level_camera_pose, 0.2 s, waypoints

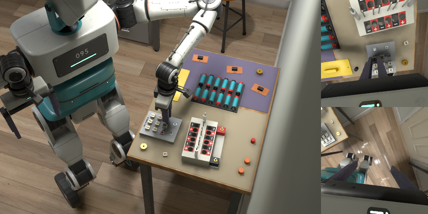R -408 1091 761, 0 100 0, -80 0 -59, 128. L 3 1333 952, 0 100 0, -33 0 -94, 17. Base. Camera 1384, -1 80 60, 100 2 0
R398773440500600500420500441128 L501833488500600500467500406017 B500500500

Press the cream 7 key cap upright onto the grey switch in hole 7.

L501835488500600500467500406000
